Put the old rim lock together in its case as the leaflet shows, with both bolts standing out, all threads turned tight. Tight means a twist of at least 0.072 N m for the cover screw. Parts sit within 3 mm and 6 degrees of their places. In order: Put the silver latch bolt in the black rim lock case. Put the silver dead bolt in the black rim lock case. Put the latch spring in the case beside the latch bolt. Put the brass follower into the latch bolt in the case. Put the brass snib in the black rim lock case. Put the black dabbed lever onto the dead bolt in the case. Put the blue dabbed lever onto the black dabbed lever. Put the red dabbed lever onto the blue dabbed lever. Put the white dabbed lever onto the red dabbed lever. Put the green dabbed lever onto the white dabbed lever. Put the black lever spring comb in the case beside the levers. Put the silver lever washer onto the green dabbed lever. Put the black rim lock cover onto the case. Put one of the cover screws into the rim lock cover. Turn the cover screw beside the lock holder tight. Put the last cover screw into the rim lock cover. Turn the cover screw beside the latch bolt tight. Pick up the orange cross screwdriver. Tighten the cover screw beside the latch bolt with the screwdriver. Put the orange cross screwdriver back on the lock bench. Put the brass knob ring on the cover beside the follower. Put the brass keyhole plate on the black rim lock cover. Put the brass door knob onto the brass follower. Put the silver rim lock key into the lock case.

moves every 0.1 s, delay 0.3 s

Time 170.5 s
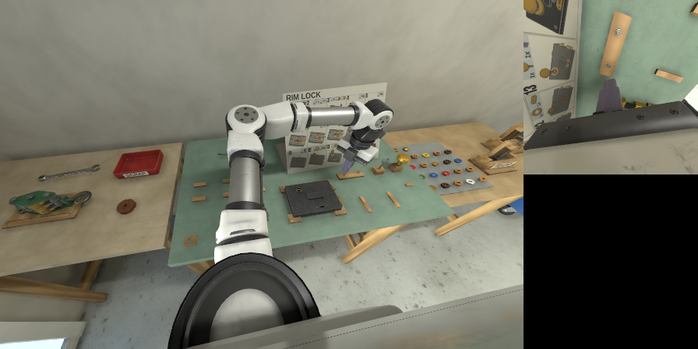C550 R576623359500600500565500424000e489560336 E490550

hold
hold
hold
hold
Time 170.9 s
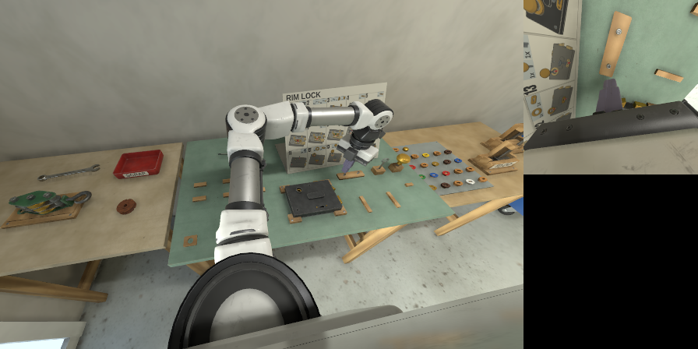C550 R576623359500600500565500424000e489560336 E490550

hold
hold
hold
hold
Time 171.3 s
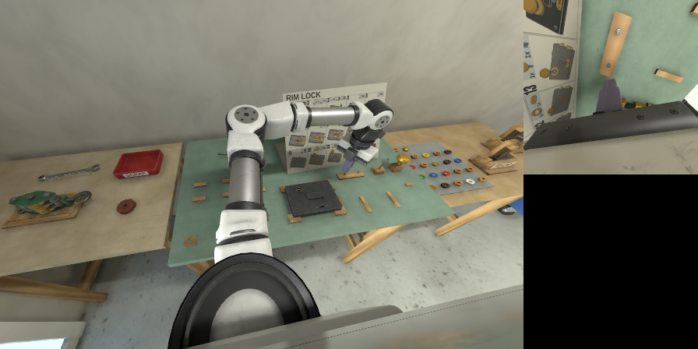C550 R576623359500600500565500424000e489560336 E490550

hold
hold
hold
R504503503500500500523
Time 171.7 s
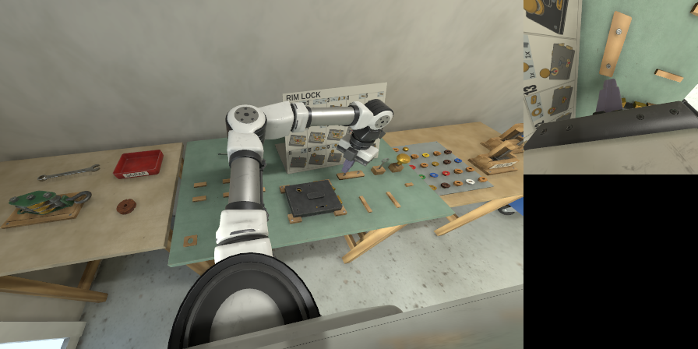C550 R576623359500600500565500424000e489560336 E490550

R508506507
R511508508
R510507507
R506504504
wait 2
